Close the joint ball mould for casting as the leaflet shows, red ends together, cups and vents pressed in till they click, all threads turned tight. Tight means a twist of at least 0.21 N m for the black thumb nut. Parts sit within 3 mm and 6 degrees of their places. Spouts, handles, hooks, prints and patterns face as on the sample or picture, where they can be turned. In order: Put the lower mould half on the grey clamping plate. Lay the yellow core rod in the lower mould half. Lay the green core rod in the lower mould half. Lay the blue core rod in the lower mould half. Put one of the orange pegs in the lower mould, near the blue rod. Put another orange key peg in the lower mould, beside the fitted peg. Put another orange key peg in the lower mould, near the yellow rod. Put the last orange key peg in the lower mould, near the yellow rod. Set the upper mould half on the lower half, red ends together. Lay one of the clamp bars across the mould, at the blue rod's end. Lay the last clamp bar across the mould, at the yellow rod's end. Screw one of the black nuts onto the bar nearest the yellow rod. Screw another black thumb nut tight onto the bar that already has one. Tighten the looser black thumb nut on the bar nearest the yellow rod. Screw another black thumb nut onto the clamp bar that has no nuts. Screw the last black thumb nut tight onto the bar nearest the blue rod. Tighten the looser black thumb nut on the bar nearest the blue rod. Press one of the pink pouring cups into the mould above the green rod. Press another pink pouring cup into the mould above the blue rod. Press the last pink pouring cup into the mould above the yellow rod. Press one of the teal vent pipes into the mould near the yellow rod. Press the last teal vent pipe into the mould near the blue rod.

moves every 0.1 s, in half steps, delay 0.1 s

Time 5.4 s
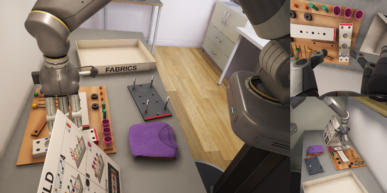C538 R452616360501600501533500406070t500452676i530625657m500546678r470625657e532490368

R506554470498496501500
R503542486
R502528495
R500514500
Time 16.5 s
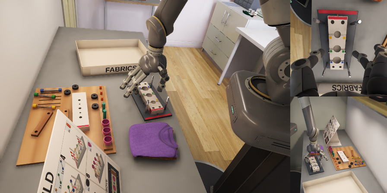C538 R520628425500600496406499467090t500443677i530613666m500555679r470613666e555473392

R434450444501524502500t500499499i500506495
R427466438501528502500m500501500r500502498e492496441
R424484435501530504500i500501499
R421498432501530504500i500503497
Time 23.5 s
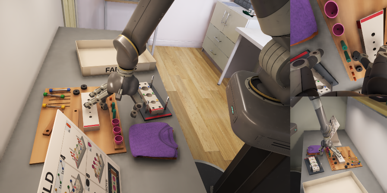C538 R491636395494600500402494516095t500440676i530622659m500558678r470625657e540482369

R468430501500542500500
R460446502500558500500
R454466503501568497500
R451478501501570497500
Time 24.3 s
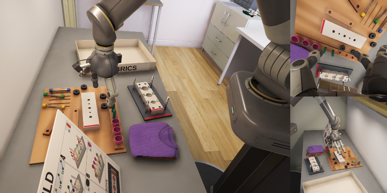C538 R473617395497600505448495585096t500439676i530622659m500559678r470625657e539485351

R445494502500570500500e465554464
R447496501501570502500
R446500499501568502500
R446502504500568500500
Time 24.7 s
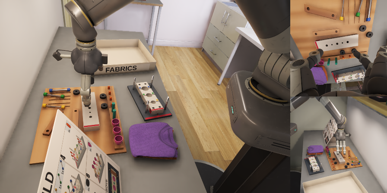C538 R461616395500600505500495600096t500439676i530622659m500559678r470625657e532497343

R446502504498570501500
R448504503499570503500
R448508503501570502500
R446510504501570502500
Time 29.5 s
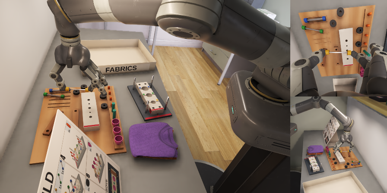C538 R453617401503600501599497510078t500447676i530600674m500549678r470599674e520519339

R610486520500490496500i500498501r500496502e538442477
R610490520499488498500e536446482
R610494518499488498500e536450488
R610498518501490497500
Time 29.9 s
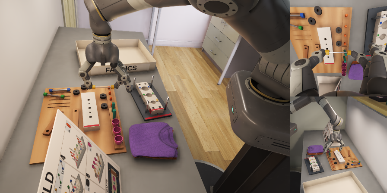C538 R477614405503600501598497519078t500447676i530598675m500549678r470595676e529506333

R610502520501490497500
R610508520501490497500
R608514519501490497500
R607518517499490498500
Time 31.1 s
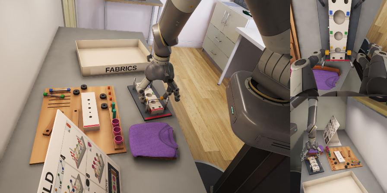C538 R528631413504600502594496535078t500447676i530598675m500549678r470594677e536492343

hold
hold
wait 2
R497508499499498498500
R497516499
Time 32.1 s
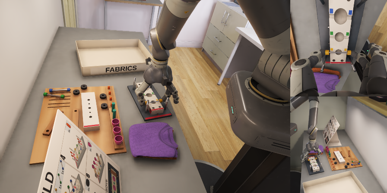C538 R527634413505600501593495536078t500447676i530598675m500549678r470594677e533495343

hold
Rt500507499m500490499
Rt500501500m500499500
Rt500498500m500501500
Rt500497501m500502500
hold
R500500500502500499500
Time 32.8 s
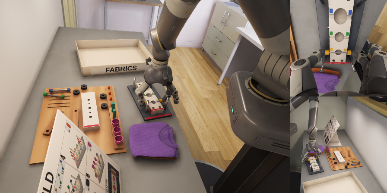C538 R527634413505600501593495536083t500445676i530598675m500551678r470594677e533495343

R500498500
R500498500500500500500t500496500i500512493m500508500r500514493
R500494500t500494499i500516490m500509500r500517491
R500488500t500494499i500516490r500517490
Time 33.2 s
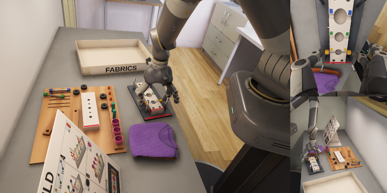C538 R527634413505600502593495536089t500443677i530603673m500555678r470601674e533495343

R500476500t500496499i500515490m500504500r500514490
R500458500i500512491r500512491
R500460500i500509493r500512491
R500480500
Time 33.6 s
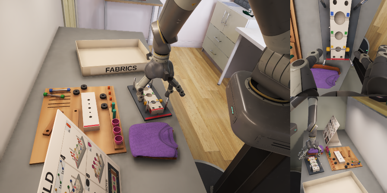C538 R527627413505600502593495536100t500437676i530621660m500560678r470618662e537491341

hold
Ri500503497
Rt500499500r500502498
R496494500t500502500i500502498m500498500
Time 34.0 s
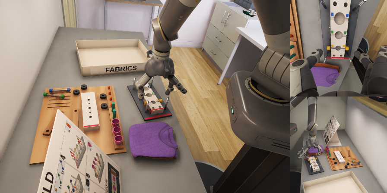C538 R527626413505600502593495536099t500438676i530623659m500560678r470623659e539490341

R487482501500502500500t500506500i500500499m500491500r500500499
R466472500500504500500t500502500i500502498m500497500r500502498e504504481
R434468500500508500500t500506500i500501499m500491500r500501499
R412472499500510500500t500499500i500503497m500502500r500503497
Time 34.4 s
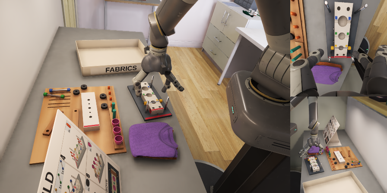C538 R521621413505600502594495534091t500441676i530620661m500555678r470620661e540490339

R402480501500510500500t500499500i500505496r500505496
R397486500498512501500t500499500
R396490501498512501500
R396492501501512502500i500504496r500504496
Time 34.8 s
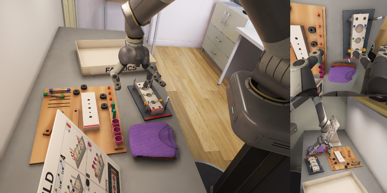C538 R499617413505600501597494525092t500441676i530622660m500556678r470622660e535496336

R397496500501512502500i500503497
R397500499499510503500i500503497r500503497
R396502501499510503500i500504496r500504496
R396502503501512502500r500503497
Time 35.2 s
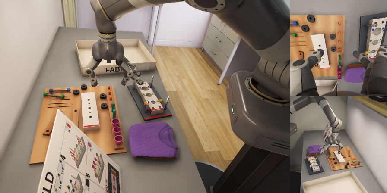C538 R476616413506600501598494516092t500441676i530622660m500557678r470622660e527506339

R397504500501512502500r500504496
R397508500499512503500i500503497
R396512501500512504500e464564541
R398514502500510504500
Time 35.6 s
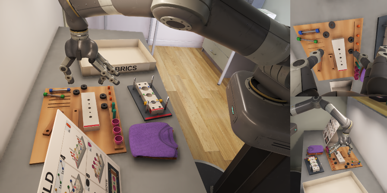C538 R453618413506600500600494507092t500441676i530622660m500557678r470621660e519518347

R402518501500510504500
R411520502500510504500
R424524503499508503500i500503497
R432526502499506503500
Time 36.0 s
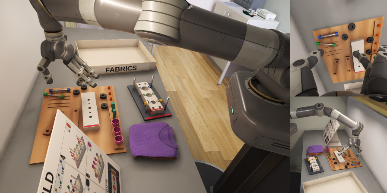C538 R432622413506600500600494499092t500441676i530621660m500557678r470621660e512534360

R446532504500506504500
R460538502500504504500i500503497
R477532502
R490524502
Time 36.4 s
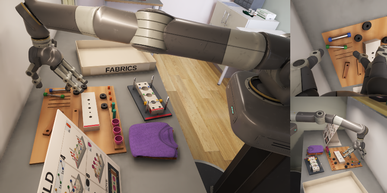C538 R422630413506600500600494495092t500441676i530620661m500557678r470621660e509547376

R498512501i500503497
hold
Ri500503497
Ri500507494
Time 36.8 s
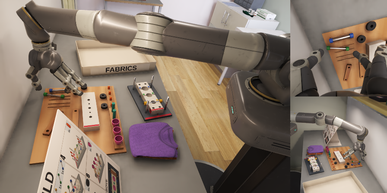C538 R421632413504600500600496495092t500441676i530618663m500557678r470621660e509550377

hold
hold
R499510503502502499500i500503497
R499522503
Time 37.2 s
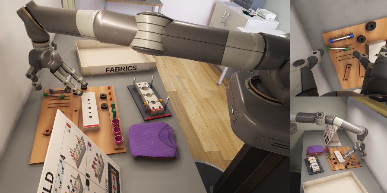C538 R421632413504600500600496495092t500441676i530624657m500557678r470621660e509550377

R501530502
R500528500
R500522500
R500514500
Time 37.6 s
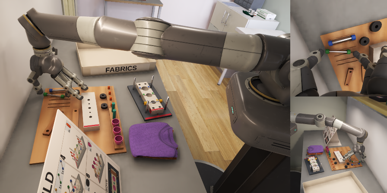C538 R421638413505600500600495494092t500441676i530624657m500557678r470621660e510553379

hold
hold
Rt500504500m500495500r500503497
hold
Rt500504500
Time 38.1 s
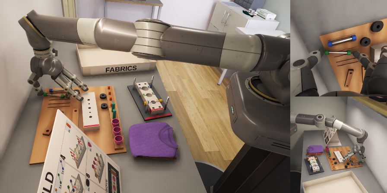C538 R422639413505600500600495494091t500442676i530624657m500556678r470621660e510554379

Rt500504500m500495500r500504496
Rt500504500m500494500
Rt500504500
Rt500505500
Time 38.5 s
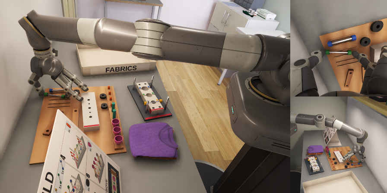C538 R422639413505600500600495494084t500446676i530624657m500554678r470620661e510554379

Rt500505500m500494501
R498502501t500501500m500498500
Rt500504500i500498502m500491500r500503497
Rt500508499i500493506m500484499r500499500
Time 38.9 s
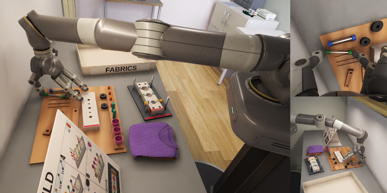C538 R422639413505600500600495494082t500448676i530624657m500553678r470620661e510555379

Rt500512499m500479498r500496504
R498494501i500492506r500494505
R498478501t500512499i500492506m500479498r500495504
R510466503501498502500i500492506r500494504
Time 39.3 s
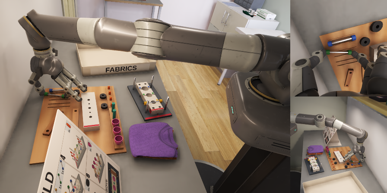C538 R422638413505600500600495494078t500449676i530617664m500551678r470614666e510554379

R529466504501496502500t500513499i500492505
R542470503500494500500i500492505r500497502
R546470504i500492505e505454440
R559474508499494498500i500492505
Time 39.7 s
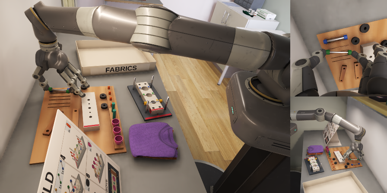C538 R428631414504600500600496498078t500449676i530607670m500551678r470605672e510543368

R574478508502490499500i500492505r500503498
R586482508502490499500
R596484511501490497500
R601488513499488496500
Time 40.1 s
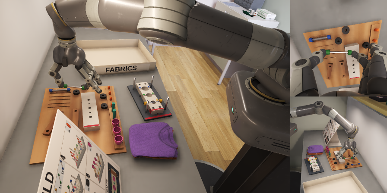C538 R445626416503600501600497504078t500449676i530599675m500551678r470606672e513530354

R603490512499488496500
R603490512501488497500
R603492512501488497500e527452475
R603494512501488497500e525456482
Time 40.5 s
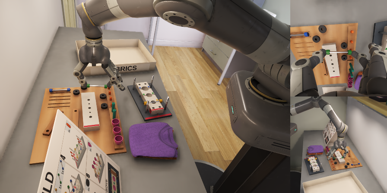C538 R468624418503600501599497514078t500449676i530598676m500551678r470606672e519516346

R602498515499488498500e524456491
R602498515499488498500
R601500513501488497500
R600502511501488497500
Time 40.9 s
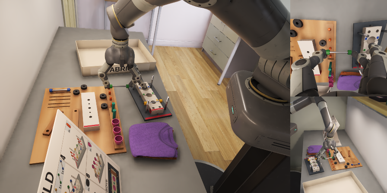C538 R491624421503600501597497523078t500449676i530598676m500551678r470606672e525506344

R601504513499488498500
R599506514499488498500
R592508512499490498500
R573516506499492498500
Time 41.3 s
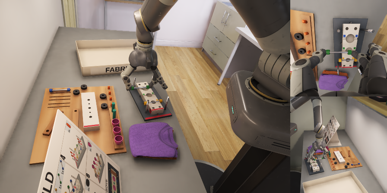C538 R513625424503600501595497532078t500450676i530598676m500551678r470606672e531496347

R549526505501494497500
R527528505
R511522502
R502514499
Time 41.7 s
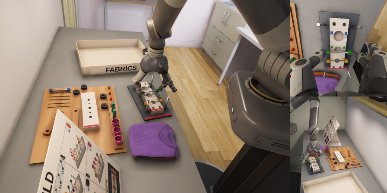C538 R523630425504600502593496536078t500450676i530598676m500551678r470606672e531494351

hold
hold
hold
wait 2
R497508499
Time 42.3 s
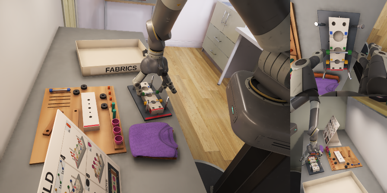C538 R523631425504600502593495536078t500450676i530598676m500551678r470606672e530496351

R494514496501500497500
R497516497
R499512498
R500506500
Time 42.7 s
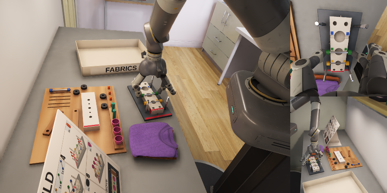C538 R522634424506600502593494536078t500450676i530598676m500551678r470606672e528498351

hold
hold
R500500500
hold
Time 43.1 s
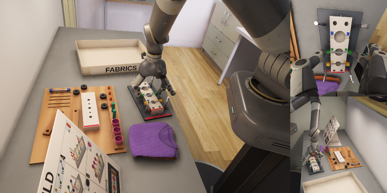C538 R522634424505600502593494536078t500450676i530598676m500551678r470606672e528498351

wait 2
Rt500511499i500500499m500482498r500502499
Rt500504500i500500499m500493500r500501499
R500502500t500499500i500501500m500501500r500501500
Rt500498500i500501500m500502500r500499500
Rt500497500m500503500
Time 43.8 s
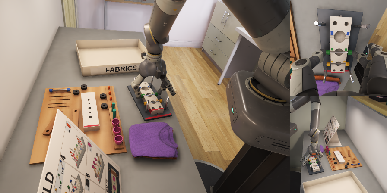C538 R522634424505600502593494536080t500449676i530598675m500552678r470606671e528498351

Rt500496500m500503500
Rt500492500i500510494m500505500r500507495
Rt500494500i500515491m500503500r500516489
Ri500516490m500501500r500516489
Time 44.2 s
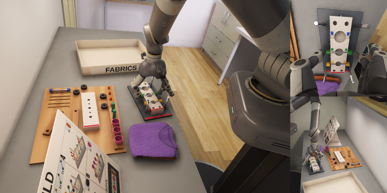C538 R522635424505600502593494536087t500445676i530600675m500556678r470600675e528498351

Ri500514490r500520485
Ri500511491
Ri500510492
R502498499r500509492
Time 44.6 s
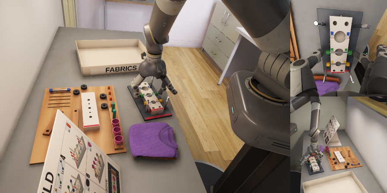C538 R522635424505600502593494536093t500441676i530618663m500557678r470617664e528498351

R502492499r500505496
R500484500i500501499r500505496
R500470500
R500456500
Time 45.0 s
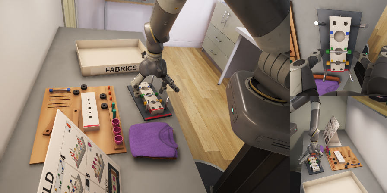C538 R522633424505600502593494536093t500441676i530624657m500557678r470623659e529497350

R500464500
Rr500502498
hold
hold
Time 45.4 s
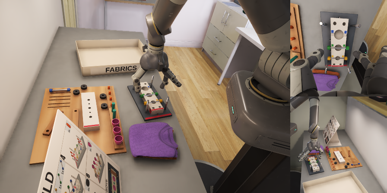C538 R522626424505600502593494536093t500441676i530625657m500557678r470623659e533493349

R490486502500496500500t500502500m500497500r500502498
R475472501500490500500t500510500m500489500
R446466499500476500500t500511498m500488497
R418468499498464501500m500488494
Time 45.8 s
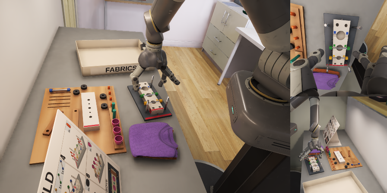C538 R520623424505600503592494539088t500443676i530625657m500554678r470622659e534492348

R401476497498458501500t500511490m500488486
R393484500500456500500t500512485m500488484
R390490499501454502500t500512484m500489488
R392494498499454503500t500510489m500489494
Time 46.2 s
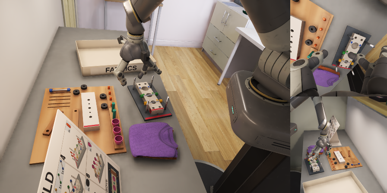C538 R499618424504600504576494565056t500457669i530625657m500537666r470622659e533492349

R393496500497456503500m500490499
R391500501499456503500t500504498m500488500
R392504498499454503500t500502500m500488500e468538529
R392508498499454503500t500504502m500495500e465546532
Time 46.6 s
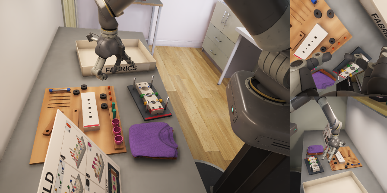C538 R475617424503600504548495587033t500468656i530625657m500525660r470622659e527498355

R393510500499456503500t500509502m500495500
R393514500497456503500t500513501
R393520500497456503500t500501500i500499500m500497499r500502498
R396526501499456503500t500501498i500496503m500493497r500500499
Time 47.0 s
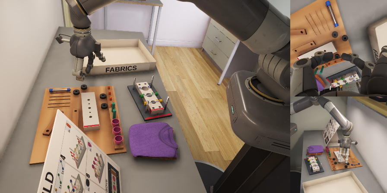C538 R451619424501600503515497599019t500475658i530625657m500517660r470622659e519510364

R408532501499462503500t500503499i500501500m500499500r500503497
R421536500499468503500m500501501
R440540499499474503500t500505501r500505495
R458546501499482503500t500501500m500499500r500504496
